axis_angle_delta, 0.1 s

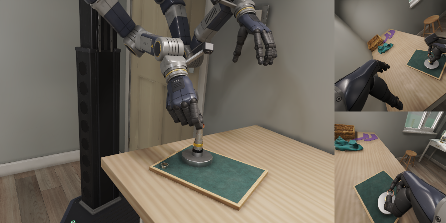R 555 -160 100, 39 26 -89, 55 -84 0, 9, tips 17 30 107, 18 62 109, 6 45 63, -10 43 56, -22 42 52. L 548 69 260, 3 -10 -99, -91 41 -7, 96, tips 15 12 123, 21 -106 124, 4 -106 125, -13 -107 122, -28 -104 102. Base. Camera 888 -683 323, -62 73 -29, 75 66 6

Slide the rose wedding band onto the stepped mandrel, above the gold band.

right position: 0.0 0.0 -0.5; rotation: -0.58 -0.22 0.78 0.1; gripper: 0.0; thumb: 0.0 0.6 -0.4; index: 0.2 -0.9 -0.4; middle: 0.0 0.0 -0.1; ring: 0.0 0.0 -0.1; little: 0.1 0.0 -0.1
left position: 0.0 0.0 0.0; rotation: 0.01 -1.00 -0.01 0.1
base: 0.0 0.0 0.0
